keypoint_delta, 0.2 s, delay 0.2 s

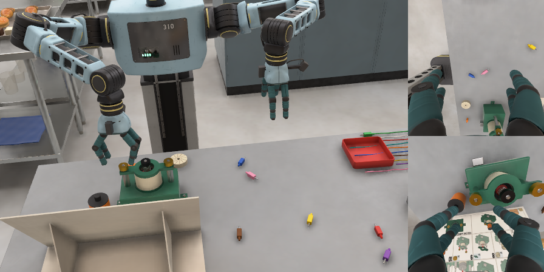R -276 697 920, -1 98 -17, 100 0 -7, 58, tips 18 -37 131, 19 37 131, -19 37 131, -19 -37 131. L 169 649 1085, 0 100 0, 8 0 -100, 112, tips 19 66 131, 19 -66 131, -19 -66 131, -19 66 131. Base. Camera 885, -3 57 82, 100 6 0

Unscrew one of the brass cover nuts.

R499511501513501499490500501t500506500i500495500m500494500r500505500 L500500500500500500500500500 B500500500
